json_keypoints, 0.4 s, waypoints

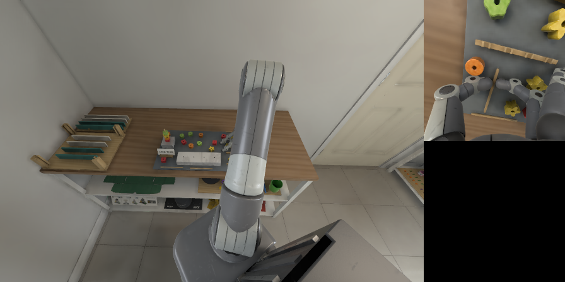R 441 -389 13, 0 0 -100, 41 91 0, 6, tips 0 -16 158, 30 122 159, 0 13 160, -30 122 159. Base. Head -33 49. Camera 5 114 788, 55 -36 -75, -55 -84 0
{"arm": {"points": [440.6, -389.0, 133.1, 435.3, -401.0, 13.1, 445.9, -377.7, 13.0], "thumb": [0.0, -16.1, 157.6], "index": [30.3, 122.0, 159.5], "middle": [0.0, 12.8, 159.6], "ring": [-30.3, 122.0, 159.5]}, "base": [0.0, 0.0, 0.000], "head": [-0.578, 0.854]}

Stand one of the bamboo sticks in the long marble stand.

{"arm": {"points": [440.6, -388.5, 131.3, 436.3, -397.8, 11.4, 444.6, -379.6, 11.3], "thumb": [0.0, -10.6, 157.5], "index": [30.3, 125.1, 156.4], "middle": [0.0, 7.5, 159.6], "ring": [-30.3, 125.1, 156.4]}, "head": [-0.577, 0.854]}
